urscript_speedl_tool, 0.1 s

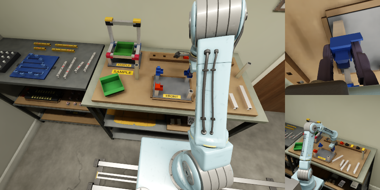R 271 544 524, 0 100 0, -10 0 -99, 25. Base. Camera 659, 0 84 55, 100 0 0

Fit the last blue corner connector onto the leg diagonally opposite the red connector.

speedl(in_tool([0.000, 0.000, 0.000, 0.00, 0.00, 0.00]), a=5)
rq_move(193)
set_base([0.000, 0.000, 0.00])
